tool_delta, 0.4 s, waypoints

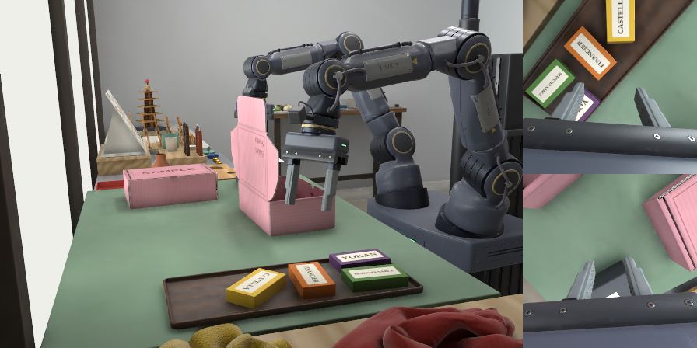R -32 225 1476, -9 99 -9, -98 -8 17, 40. L 80 241 882, -16 96 -21, -78 0 62, 68. Base. Camera 377, 0 21 98, 100 2 0

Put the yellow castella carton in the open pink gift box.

R472509499514500461500 L582519525503501487500 B500500500
